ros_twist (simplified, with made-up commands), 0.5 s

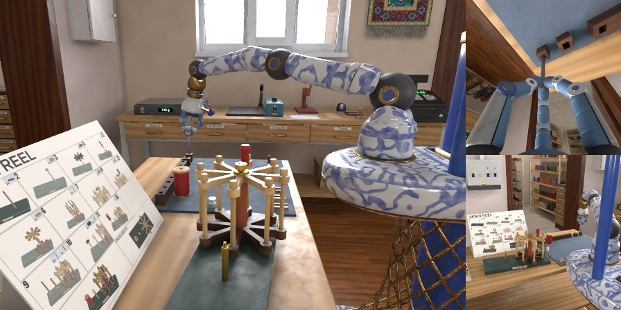R 688 -345 128, 21 -12 -97, 84 53 11, 3, tips 0 -10 146, 7 4 146, -8 5 146. Base. Camera 419 904 405, 7 -96 -28, -100 -7 0

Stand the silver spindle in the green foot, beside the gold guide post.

twist: {linear: {x: -0.025, y: 0.014, z: 0.064}, angular: {x: 0.04, y: 0.08, z: 0.00}}
gripper: {position: 0.000}
thumb: {thumb_x: 0.000, thumb_y: 0.000, thumb_z: 0.000}
index: {index_x: 0.000, index_y: 0.000, index_z: 0.000}
middle: {middle_x: 0.000, middle_y: 0.000, middle_z: 0.000}
cmd_vel: {linear: {x: 0.000, y: 0.000}, angular: {z: 0.000}}
